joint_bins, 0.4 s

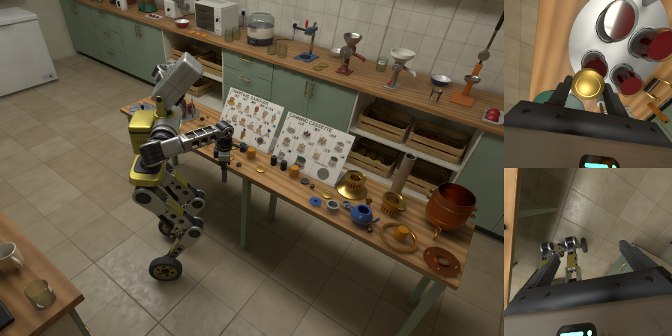R joints -6 122 24 116 126 -89 34, 335 -322 300, 0 0 -100, 0 -100 0, 110. L joints 65 117 -99 50 -60 74 -103, 7 769 112, 0 0 -100, -51 -86 0, 57. Torso joints 326. Base. Camera 350 -1406 1195, 7 77 -63, 100 -6 5

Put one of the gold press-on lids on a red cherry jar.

128 128 128 128 128 128 128 255 128 133 122 151 127 116 141 108 128 128 128 128
